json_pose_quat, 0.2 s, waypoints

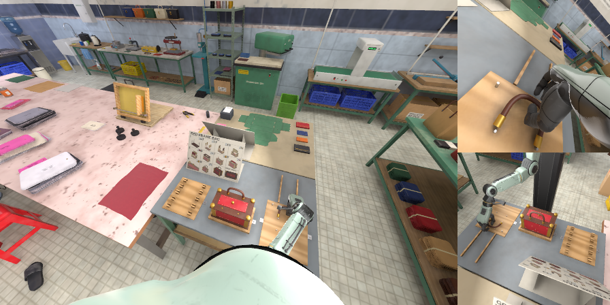R 632 -149 17, 1 0 -100, 100 0 1, 13, tips 22 33 129, 23 79 131, 8 52 89, -13 49 80. Base. Head 23 46. Camera 104 31 940, 64 27 -72, 39 -92 0
{"arm": {"position": [0.632, -0.149, 0.017], "rotation": [0.002, 0.708, 0.707, 0.004], "gripper": 0.013, "thumb": [0.022, 0.033, 0.129], "index": [0.023, 0.079, 0.131], "middle": [0.008, 0.052, 0.089], "ring": [-0.013, 0.049, 0.080]}, "base": [0.000, 0.000, 0.000], "head": [0.401, 0.798]}

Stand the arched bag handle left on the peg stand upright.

{"arm": {"position": [0.631, -0.149, 0.017], "rotation": [-0.087, 0.693, 0.710, -0.093]}, "base": [-0.001, 0.000, 0.000], "head": [0.392, 0.798]}
